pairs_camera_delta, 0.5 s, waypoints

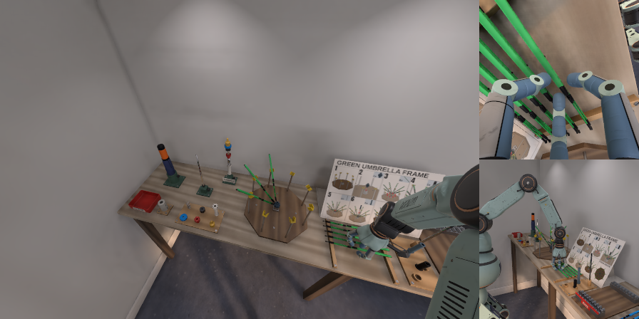R 496 368 668, 0 75 66, -96 18 -20, 25, tips 0 -21 147, 17 10 146, -18 10 147. Base. Camera 740, 0 -75 -67

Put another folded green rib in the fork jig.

position x=+0 y=+2 z=+0 grip=-3 thumb thumb_x=+0 thumb_y=+0 thumb_z=-1 index index_x=-4 index_y=-2 index_z=+1 middle middle_x=+0 middle_y=+0 middle_z=-1 | base forward=+0 left=+0 turn_left=+0.0
